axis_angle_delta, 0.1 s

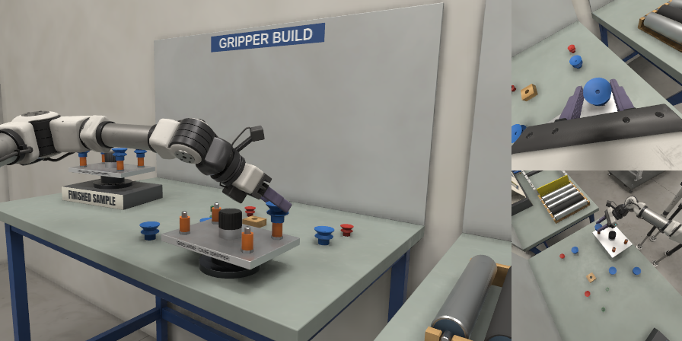R 821 -227 143, 75 -31 -58, -38 -92 0, 48. Base. Camera 167 -689 335, 77 61 -16, 62 -78 2

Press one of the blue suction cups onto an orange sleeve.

position: 0.0 0.0 0.2; rotation: -0.71 -0.70 -0.12 0.2; gripper: 6.4
base: 0.0 0.0 0.0
